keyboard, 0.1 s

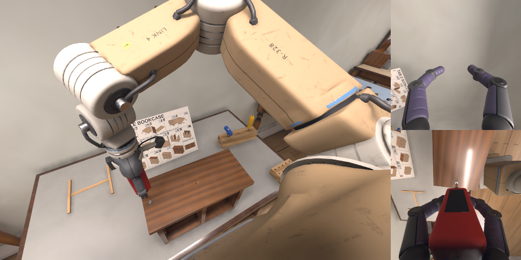R -150 398 203, -2 100 0, 49 0 -87, 34, tips 0 -24 145, 0 27 146. L -420 100 213, -44 1 90, -2 -100 0, 47, tips 0 32 146, 0 -31 146. Base. Head -40 44. Camera 822, 0 70 72, 100 0 0

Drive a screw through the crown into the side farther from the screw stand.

R> x15 L> x1
